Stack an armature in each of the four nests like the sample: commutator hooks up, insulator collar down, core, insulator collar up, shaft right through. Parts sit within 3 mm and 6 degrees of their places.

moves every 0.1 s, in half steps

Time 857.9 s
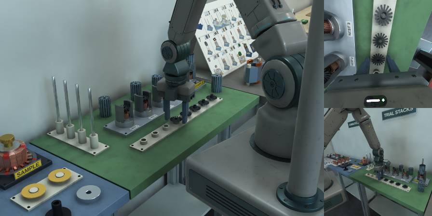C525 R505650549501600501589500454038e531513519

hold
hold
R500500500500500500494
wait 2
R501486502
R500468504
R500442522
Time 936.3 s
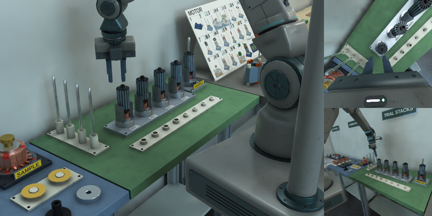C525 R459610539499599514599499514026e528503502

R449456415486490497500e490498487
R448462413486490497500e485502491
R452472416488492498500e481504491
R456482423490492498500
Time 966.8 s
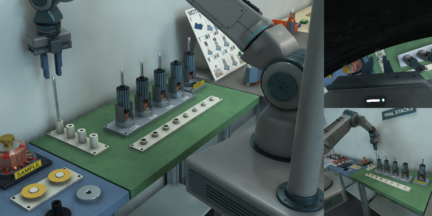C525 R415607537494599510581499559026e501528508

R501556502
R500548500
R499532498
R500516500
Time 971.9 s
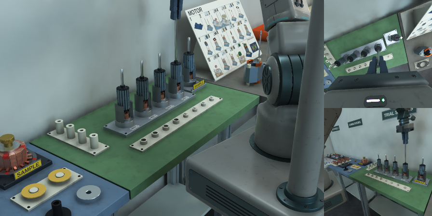C525 R507581601494599509581499559008e557509522

R500526500
R499524498
R499516498
hold
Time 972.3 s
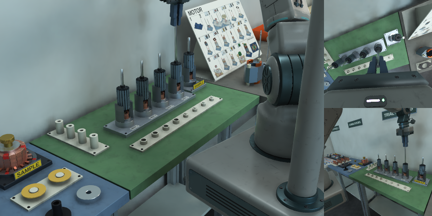C525 R507586600494599509581499559008e557510523

hold
hold
R500510500
R500524500
R500546500
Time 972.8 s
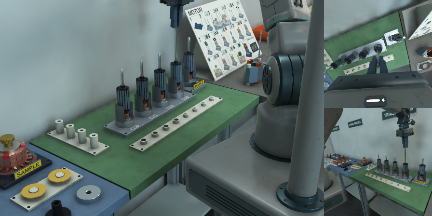C525 R507589600494599509581499559008e557510523

R500560500
R500564500
R502558499
R502554499
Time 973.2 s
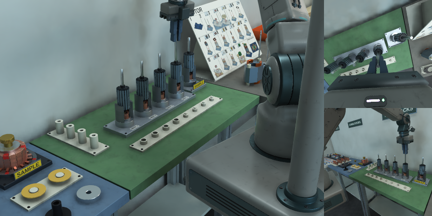C525 R507601601495599509581499559008e556513526

R500552500
R500550500
R500546500e501518519
R500534500
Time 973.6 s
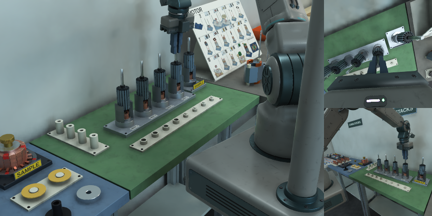C525 R507611600495599509581499559008e556516529

R500524500
R500512500
hold
hold
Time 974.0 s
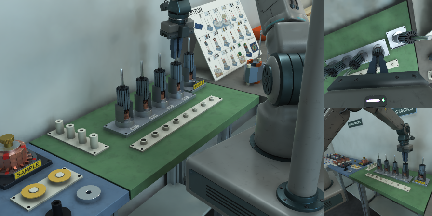C525 R507615601494599509581499559008e556518531

R500500500500502500518
hold
hold
hold
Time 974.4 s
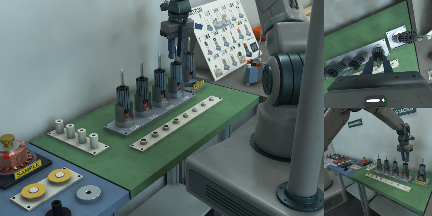C525 R507615601495599509581499558026e556518530

R502492499
R502480499
R502456499
R502430499497500499500
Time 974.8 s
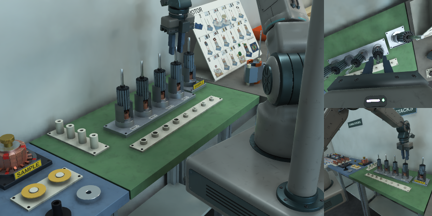C525 R507609600495599509581499558026e556516529

R513412490495500498540
R530410474493500494540
R548418460491500493540
R558432452491498493525
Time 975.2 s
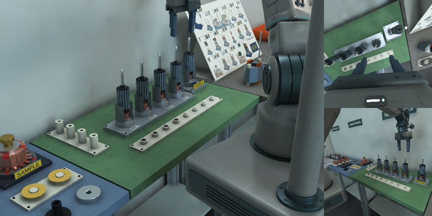C525 R514591595498600504581499558067e559509522

R555454460491500495500
R540476470494500496500
R521492482497500497500
hold
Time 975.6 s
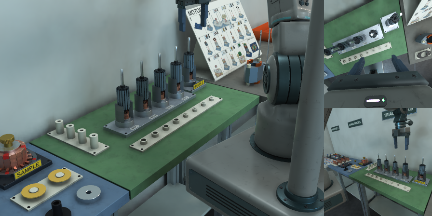C525 R521586589500600501581499559080e562503515

hold
hold
hold
hold
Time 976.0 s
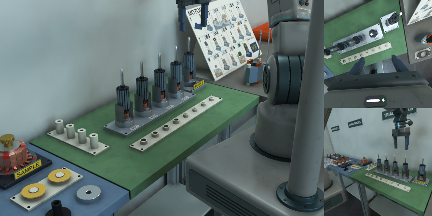C525 R521586589500600501581499559080e562503515

hold
hold
hold
hold
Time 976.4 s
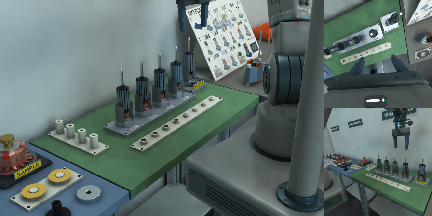C525 R521586589500600501581499559080e562503515

hold
hold
hold
hold
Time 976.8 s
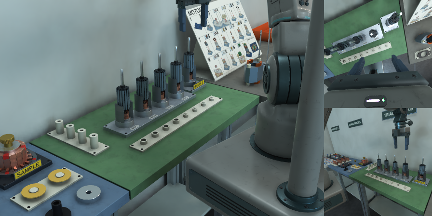C525 R521586589500600501581499559080e562503515

done
